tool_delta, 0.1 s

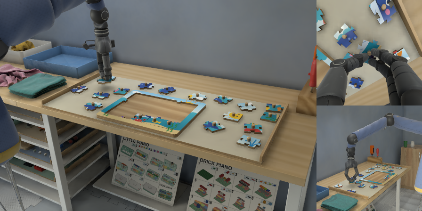R -249 495 1376, 0 100 0, -31 0 95, 2, tips 0 -14 176, 15 13 178, -15 8 177. Camera 570, -2 43 90, 100 4 0

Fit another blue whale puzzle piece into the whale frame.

R499462495500500464498t500503499i500496499m500500500
